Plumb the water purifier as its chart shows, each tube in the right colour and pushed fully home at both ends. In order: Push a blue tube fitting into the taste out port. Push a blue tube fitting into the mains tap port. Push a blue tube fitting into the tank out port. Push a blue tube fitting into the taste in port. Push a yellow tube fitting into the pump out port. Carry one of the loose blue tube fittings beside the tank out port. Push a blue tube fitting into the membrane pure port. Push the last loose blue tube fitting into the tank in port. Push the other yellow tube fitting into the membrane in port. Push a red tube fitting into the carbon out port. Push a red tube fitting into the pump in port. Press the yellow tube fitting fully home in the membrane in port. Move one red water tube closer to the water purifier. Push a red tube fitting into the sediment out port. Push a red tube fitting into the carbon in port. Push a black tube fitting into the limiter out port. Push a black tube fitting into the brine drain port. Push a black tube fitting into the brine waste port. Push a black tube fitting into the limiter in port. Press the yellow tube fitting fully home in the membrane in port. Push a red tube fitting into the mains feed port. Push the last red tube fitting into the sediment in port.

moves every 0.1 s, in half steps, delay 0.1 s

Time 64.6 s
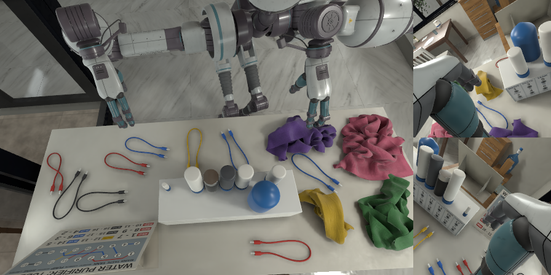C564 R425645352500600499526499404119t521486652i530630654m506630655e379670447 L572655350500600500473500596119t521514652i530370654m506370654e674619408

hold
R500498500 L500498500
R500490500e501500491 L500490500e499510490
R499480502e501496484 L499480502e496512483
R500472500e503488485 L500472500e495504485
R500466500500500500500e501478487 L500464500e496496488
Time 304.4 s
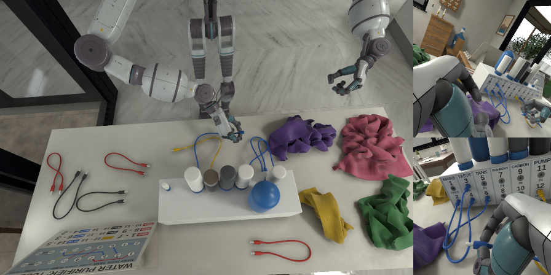C564 R527724361569572495490503400001t524542633i528570635m509557577e387644410 L624696401411543487494517598012t524465633i526419635m508445593e659642538

R511488479507538504500t503520489i499481488e545514481
R510494480507538504500t505522487i497481487m500500501
R510494480508538503500
R509498482509538504500e555520485
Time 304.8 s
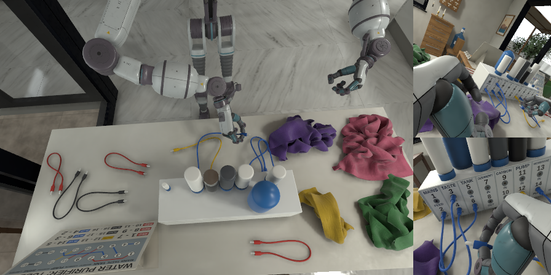C564 R529719356563575479460508409000t523543633i528570636m509556578e398647406 L624695401411543487494517598012t524465633i526419635m508445593e659642538

R510500480509538504500e557520485
R511496479508538503500e556538498
R509498479509538501500e554554509
R507500478509540501500e556564517
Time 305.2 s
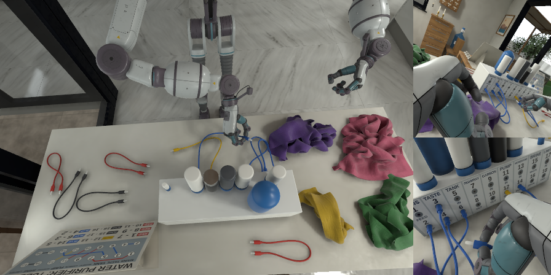C564 R531719352557577470440513421000t523543633i528570636m509556578e407652404 L624696401411543487494517598012t524465633i526419635m508445593e659642538

R507500478507540500500e559564519
R509500479507538500500
R509502479508538498500
R507500478507538497500
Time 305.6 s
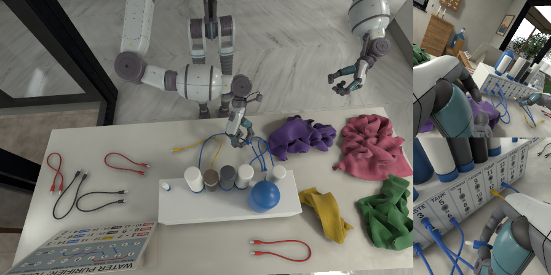C564 R531719347547579460421518442000t523543633i528570636m509556578e418663408 L624695401411543487494517598012t524465633i526419635m508445593e659642538

R506502480507538497500t506522488e560516498
R505500477507538497500e562510497
R506500475507538497500e562510497
R506502475508538495500t505520489i503481488e560510498
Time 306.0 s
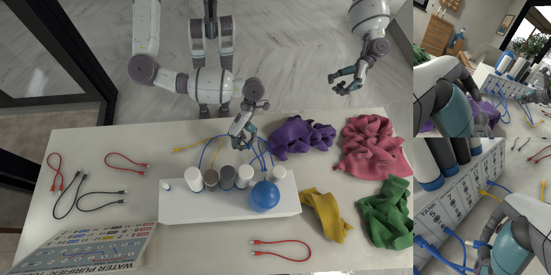C564 R532718341538580453409523466000t524543633i528570636m509556578e430667407 L624695401411543487494517598012t524465633i526419635m508445593e659642538

R508504469505534496500t505518491i503483490
R506502461504528498500i503483489
R504506460504518498500t505516492i503485491
R503506462501508498500
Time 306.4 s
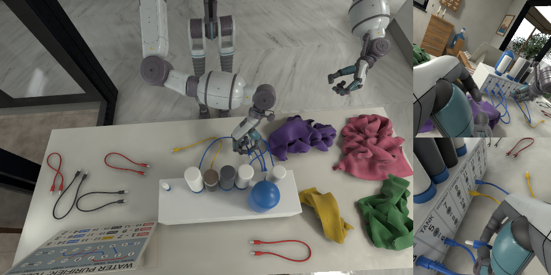C564 R533719333527581449404527492000t524543633i527570636m509556578e444668407 L624696401411543487494517598012t524465633i526419635m508445593e659642538

R502504475
Rt504519490i504483489
Rt504518491i504483490
Rt504514493i503487492m500500499
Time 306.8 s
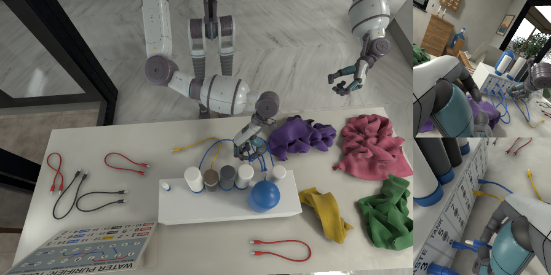C564 R534720329527581448404528494000t525542633i527570636m509556578e445667407 L624696401411543487494517598012t524465633i526419635m508445593e659642538

R499500497t503510496i502491495
R500500481504500500500
R499498464507500500500e516478486
R500498455507498500500t503511495i502489494m500500501
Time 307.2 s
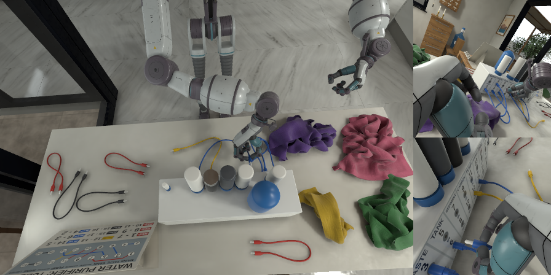C564 R533720328527582449404528494000t526542633i528570636m509556577e446667406 L624696401411543487494517598012t524465633i526419635m508445593e659642538

R501498458504498500500
R502502471t503513494i502487492
R502498482t503516493i502485491
R500496488503500499500t503515493i502486491
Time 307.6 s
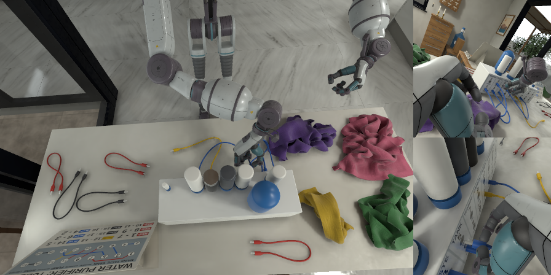C564 R534720319527584452404528495000t526542633i528570636m509556578e450663404 L624696401411543487494517598012t524465633i526419635m508445593e659642538

R500496488507500500500t503511495i502490494m500500499
Rt502510496
R504496493t503511495i498486492m500500501
Rt503514494i501485491m500500501
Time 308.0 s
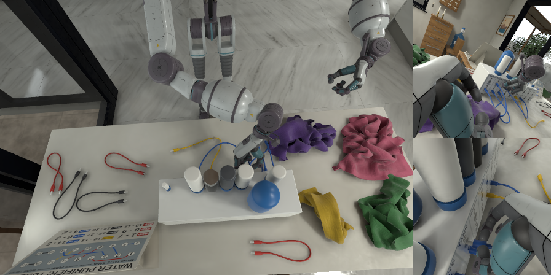C564 R533719317527585455404528496000t525543633i529571636m509556577e452662403 L624695401411543487494517598012t524465633i526419635m508445593e659642538

Rt504516492i502483489
Rt504518491i503482488
Rt504516492i504484490
Rt504519490i504481488
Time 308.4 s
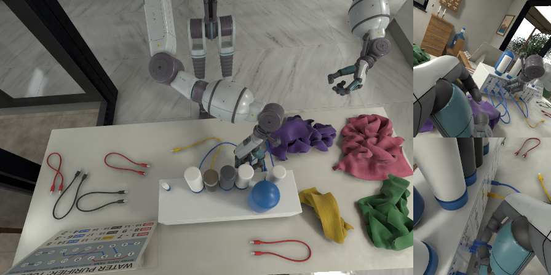C564 R534720317527585455404528495000t526543633i527570636m509556578e452662403 L624696401411543487494517598012t524465633i526419635m508445593e659642538

R500500493490506501500t504521489i504480487
R500500486481512500500
R500500481486516500500
R499498480493518500500i504479486
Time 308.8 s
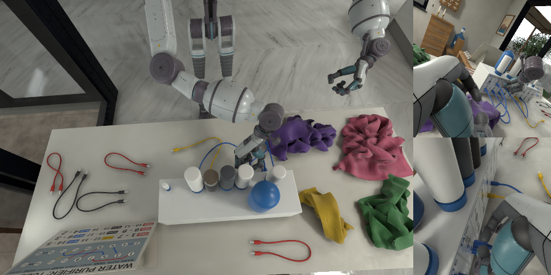C564 R534720315524581447404528498000t525543633i528571636m509556578e454663404 L624695401411543487494517598012t524465633i526419635m508445593e659642538

R497496479497520501500e534486496
R498498477500520500500e537482495
R495500475500516500500t504521489
R493502474500510500500
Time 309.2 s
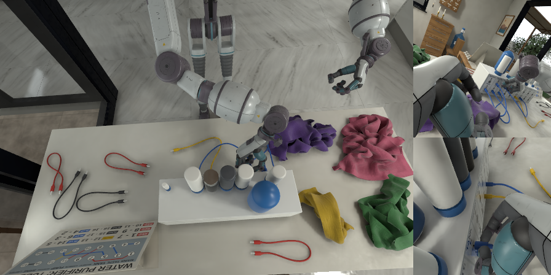C564 R534719314517580443405528511000t522543633i527571636m509556578e460661404 L624695402411543487494517598012t524465633i526419635m508445593e659642539

R492504483500506500500
R491506485
R491504485
hold
